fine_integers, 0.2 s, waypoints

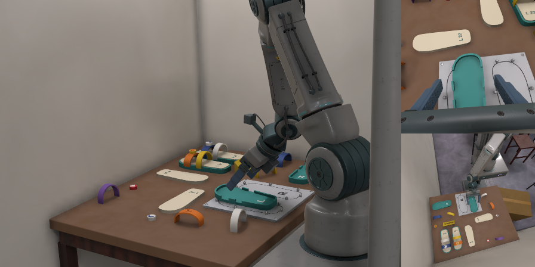R 437 -250 69, 64 -2 -77, -3 -100 0, 92. Base. Camera -406 1165 665, 54 -79 -27, -83 -55 -5
43666,-25027,6919,29463,-437,10576,9167,0,0,0

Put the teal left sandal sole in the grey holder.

44082,-24833,6409,29126,-239,10495,9167,-23,0,-3
